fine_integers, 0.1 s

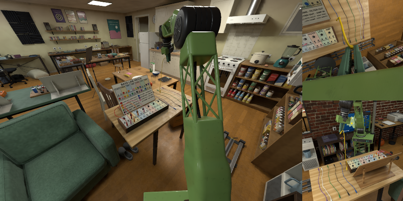R 974 0 1262, 21 -22 -95, 62 -73 30, 9. Base. Head -2 35. Camera 28 192 1493, 82 -3 -57, -3 -100 0
97378,0,126198,26761,9892,1733,863,0,0,0,-330,6056

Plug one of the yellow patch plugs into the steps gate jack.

92013,-809,127108,26949,9797,961,2,-10,12,-1,-355,6064
